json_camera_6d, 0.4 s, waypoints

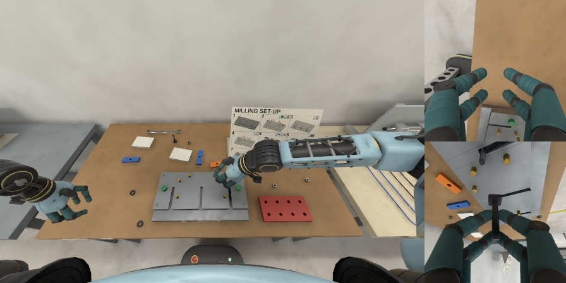R 31 129 536, -52 41 75, -32 72 -61, 5, tips 19 -10 130, 19 11 130, -19 6 129, -19 -6 129. L -448 219 478, 0 64 77, -18 -75 63, 22, tips 19 19 131, 19 -19 131, -19 -19 131, -19 19 131. Base. Head 0 50. Camera 667, 0 -65 -76
{"right": {"position": [0.031, 0.129, 0.536], "rotation": [0.795, 0.557, 0.242, -0.320, 0.723, -0.613], "gripper": 0.005, "thumb": [0.019, -0.010, 0.130], "index": [0.019, 0.011, 0.130], "middle": [-0.019, 0.006, 0.129], "ring": [-0.019, -0.006, 0.129]}, "left": {"position": [-0.448, 0.219, 0.478], "rotation": [-0.984, 0.137, -0.116, -0.179, -0.754, 0.632], "gripper": 0.022, "thumb": [0.019, 0.019, 0.131], "index": [0.019, -0.019, 0.131], "middle": [-0.019, -0.019, 0.131], "ring": [-0.019, 0.019, 0.131]}, "base": [0.000, 0.000, 0.000], "head": [-0.001, 0.868]}

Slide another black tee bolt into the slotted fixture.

{"right": {"position": [-0.137, 0.196, 0.502], "rotation": [0.823, 0.438, 0.362, -0.120, 0.757, -0.642], "gripper": 0.000, "thumb": [0.019, -0.003, 0.127], "index": [0.019, -0.001, 0.125], "middle": [-0.019, 0.000, 0.126], "ring": [-0.019, 0.000, 0.126]}, "left": {"position": [-0.448, 0.219, 0.478], "rotation": [-0.984, 0.136, -0.117, -0.179, -0.754, 0.632], "gripper": 0.022, "thumb": [0.019, 0.019, 0.131], "index": [0.019, -0.019, 0.131], "middle": [-0.019, -0.019, 0.131], "ring": [-0.019, 0.019, 0.131]}, "base": [0.000, 0.000, 0.000], "head": [0.000, 0.868]}
